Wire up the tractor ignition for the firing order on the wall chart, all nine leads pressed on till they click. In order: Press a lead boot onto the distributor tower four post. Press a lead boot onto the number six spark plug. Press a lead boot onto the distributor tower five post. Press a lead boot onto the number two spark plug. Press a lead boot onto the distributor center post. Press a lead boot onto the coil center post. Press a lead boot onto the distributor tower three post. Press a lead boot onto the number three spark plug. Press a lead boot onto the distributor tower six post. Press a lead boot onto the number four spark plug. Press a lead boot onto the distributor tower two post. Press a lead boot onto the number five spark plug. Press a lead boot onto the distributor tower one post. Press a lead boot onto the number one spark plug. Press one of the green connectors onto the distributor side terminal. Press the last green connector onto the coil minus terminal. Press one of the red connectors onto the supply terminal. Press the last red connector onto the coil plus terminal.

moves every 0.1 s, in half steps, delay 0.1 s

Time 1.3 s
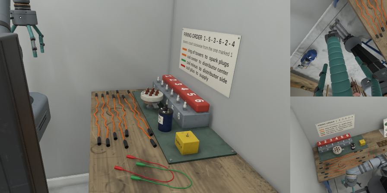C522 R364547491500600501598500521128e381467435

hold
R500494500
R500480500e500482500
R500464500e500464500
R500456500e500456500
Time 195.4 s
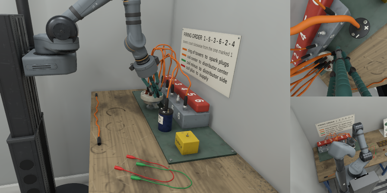C522 R520590488540587530515526405020e477469461

R561478525513526476500
R561474517511526474500
R560476511507524475500
R558488509504516481500
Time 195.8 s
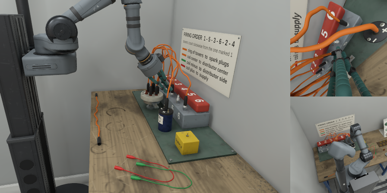C522 R534585494559575529502535406020e477472467

R552504512
R535518510
R519524504
R504514501
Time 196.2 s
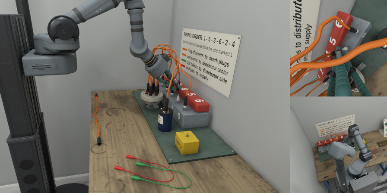C522 R544585496567570526498537407020e480477470

hold
R498500500
hold
hold
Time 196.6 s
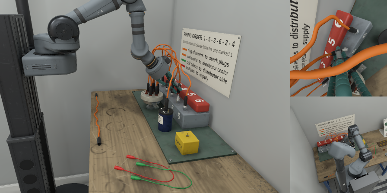C522 R545587496567569526498537407020e481479471

hold
R500508504
R501516506
R502522504
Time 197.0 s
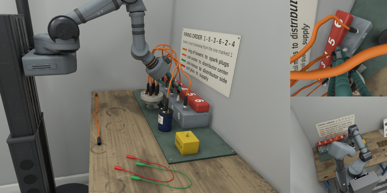C522 R545588496567569526498537407020e482479471

R502522502
R502514500
R502506500
R500504498
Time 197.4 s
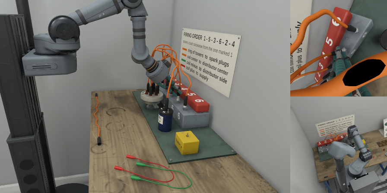C522 R545592497567569526498537407020e484483472

R498506500
R500508500
R500508500
hold
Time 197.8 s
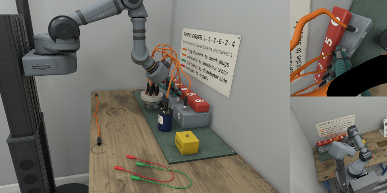C522 R545593497567570526498537407020e484484472

hold
R502512502
R502518502
R504524501
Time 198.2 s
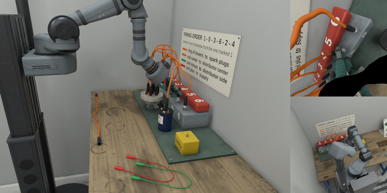C522 R545593497567569526498537407020e484485472

R506526503
R506528503
R505534505
R506534503
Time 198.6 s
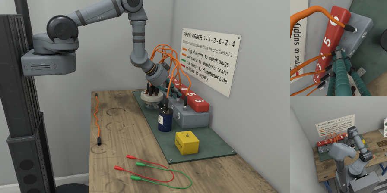C522 R545595497568568527499537407020e486487473

R506530501
R508526503
R508524503
R506520503
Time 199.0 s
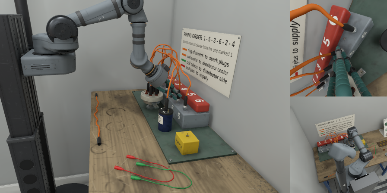C522 R545596497569568527499537407020e486489473

R502514502
R502508502
R500504500
R500502500
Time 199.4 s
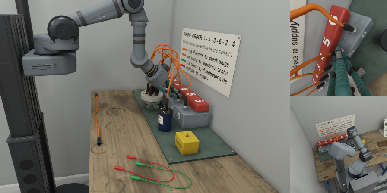C522 R545596497568568526499537407020e485488473

hold
hold
R500502500500500500510
hold
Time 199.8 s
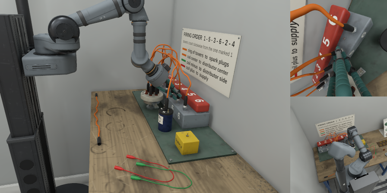C522 R545596497567569526499537407020e485487473

hold
hold
hold
hold
R492492499
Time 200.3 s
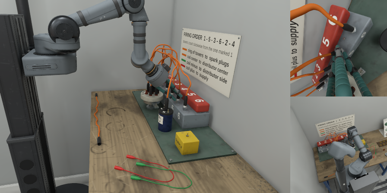C522 R545596497567569526498536407030e485487473

R479478493
R460458485e462456485
R443440479
R430432472499498504500
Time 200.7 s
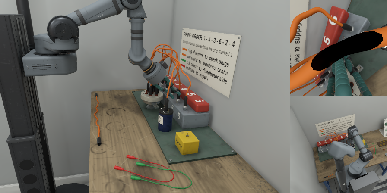C522 R542593496567569526499536407030e482482471

R424430471496490513500
R418444474495484521513e425414445
R410466475491478525500e422436443
R405486478487474524500e428456454
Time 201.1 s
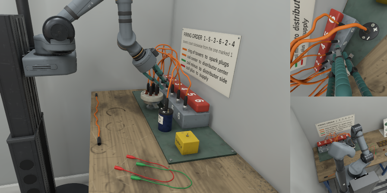C522 R527579490562573527501534406030e467465463

R411498479483474522500e444470471
R419504480481474523500e455476479
R427504481478474521500e467476490
R445504483482480514500
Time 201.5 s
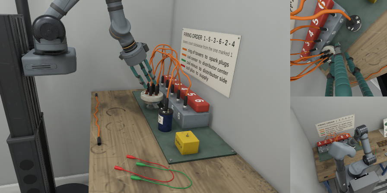C522 R506576485542586528514524404043e454457456

R473504491489490507500
hold
hold
hold
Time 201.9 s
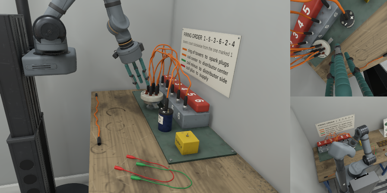C522 R499576482535591523521516404043e451455456

hold
hold
R498500500
hold
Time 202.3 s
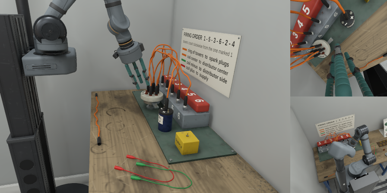C522 R499576482534591523521516404043e452455456

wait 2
R498504502500500502500
R491512505499496504500
R477528513493492509500
R462546519486486516500
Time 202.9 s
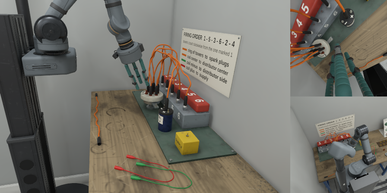C522 R498577483533592523522516404043e452455457

R444564521480480521500
R428576519475474525500
R411584511469470528500
R401586500463466529500
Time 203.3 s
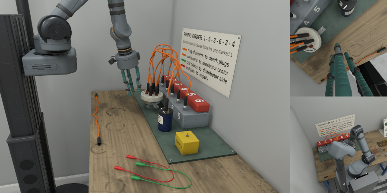C522 R486590487516598513534507406043e459462468

R393586483457462527500e513576609
R395578465451458526500
R407566447449456524500e488588616
R419554433448456521500
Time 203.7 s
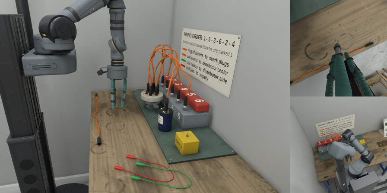C522 R465609483497598483559488420043e462478490

R432540422447456515500
R454524417449458510500
R472512421450460506500e439588564
R489504427456464503500
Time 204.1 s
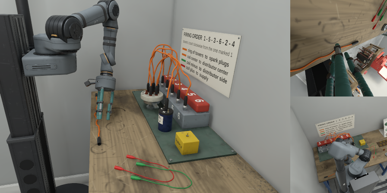C522 R450618467498584445582470452043e454498513

R498496436462468501500
R506492449469472498500e451556526
R510494465475480497500
R507496477486488498500
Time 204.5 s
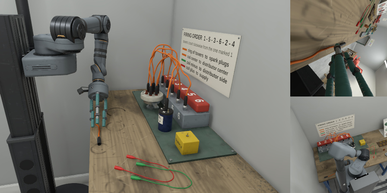C522 R449618454514564424591461484043e441513521

R505498489492494499500
R502498498498498500500
hold
hold
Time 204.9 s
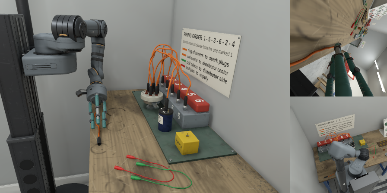C522 R450617451519558421591459493043e438518523

hold
R502506484500500500490
R506512467
R509516457
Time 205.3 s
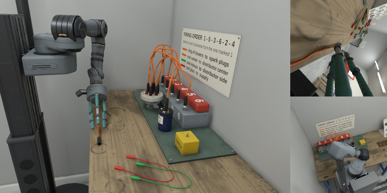C522 R451618449519558421591459492043e439518522

R511518458500498500500
R509520461
R508522467
R505522473
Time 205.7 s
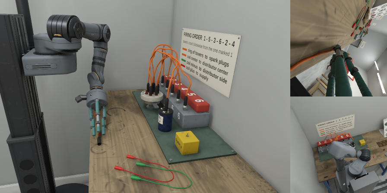C522 R453622440520558421591459493033e443523518

R504516481
R503508492
hold
hold
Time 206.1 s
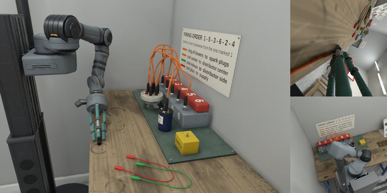C522 R454625437520558421591459493033e445527515

R501504496498500500490
R501504496498500500490
R501504496500500500490
R500502496500500500483
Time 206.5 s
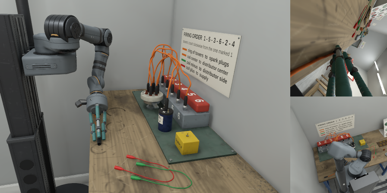C522 R454625437520557420591459494027e445528515

hold
hold
hold
hold
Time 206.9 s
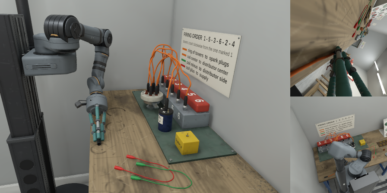C522 R454625436520557420591459494021e445528515

hold
hold
R500476502
R502450504502502500500
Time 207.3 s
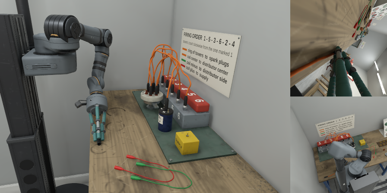C522 R454625436520557420591459494020e445528515

R507424511506510499500
R514408518510518499500
R522402528516526500500e559352442
R524406531520528500500e552346429
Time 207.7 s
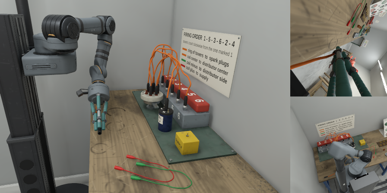C522 R455610439515562423590460485020e452509512

R519418536524528499500
R515434542526526499500
R512450549526526497500e497404426
R510462551528526497500
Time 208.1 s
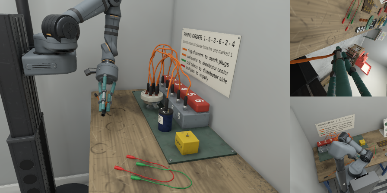C522 R460593447500575434585465460020e460478496

R510472547530526496500
R514480547530524494500
R518488546531524492500
R520492544531524492500
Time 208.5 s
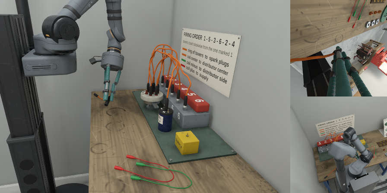C522 R462586457492588452574473439020e458464482

R521494542531524490500
R521496542529524488500
R523496541529524488500
R523496541529524486500
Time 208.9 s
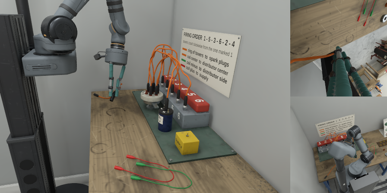C522 R466584465492596472562482424020e455458472

R525496541528524484500
R523498541528526484500e472496467
R525498543526526485500e473504473
R525498543524526485500e480498482
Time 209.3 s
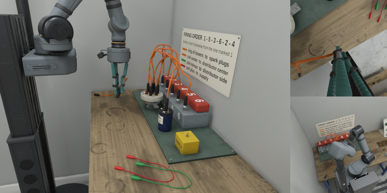C522 R472584475500600495543495410020e451456465

R528498547524526483500
R532500550522528481500
R532498550520528481500
R533498554520530479500
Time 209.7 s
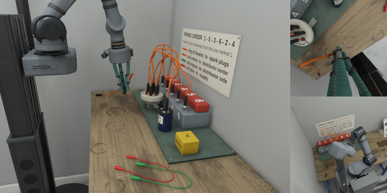C522 R477583484511599509528506404020e448457463

R535496558518530480500
R538496564515530478500
R545498571513530478500
R549500573513530478500
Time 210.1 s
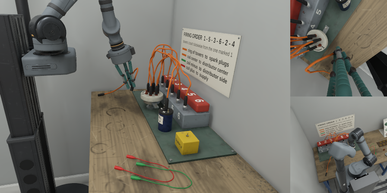C522 R485583497531593518505518402020e447459470

R552498576511528476500
R554500578509528477500
R549504575508524481500
R540508562504518485500
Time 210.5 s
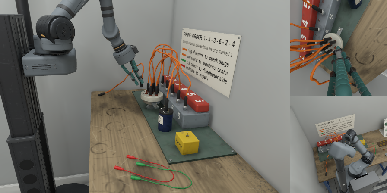C522 R496583513549585517488526404020e449464485

R522516534503510492500
R507524511
R498518500
hold
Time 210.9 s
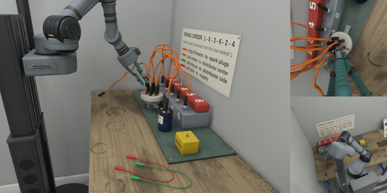C522 R502586521556582514481529406020e451470494

hold
hold
hold
hold
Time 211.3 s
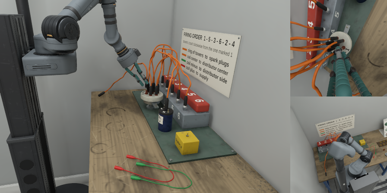C522 R502587521556582515481530406020e451471494

R500506500
R500512502
R500518502
R500520500
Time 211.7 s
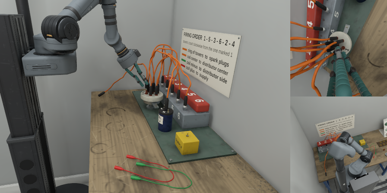C522 R502588521556582515481530406020e451472495

R502514500
R502508498
R500504500
R498502500
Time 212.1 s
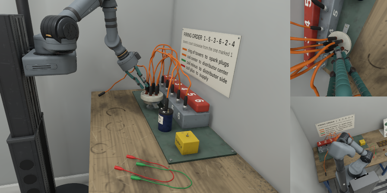C522 R502591521556582515481530406020e452475496

R498504500
R500508500
hold
hold
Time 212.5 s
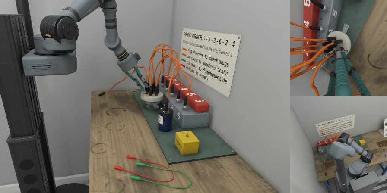C522 R502592521556582515481530406020e452476497

hold
hold
hold
R500508500
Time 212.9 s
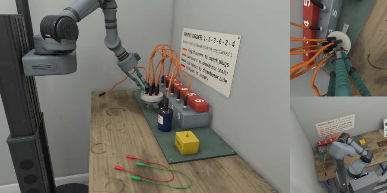C522 R502593521556582515481530406020e452476497

R502514500
R504518501
R506522501
R506522503
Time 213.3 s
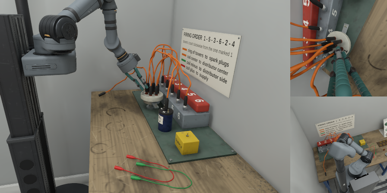C522 R502593521557581515482530406020e452477497

R504526501
R502530502
R502534502
R502534500
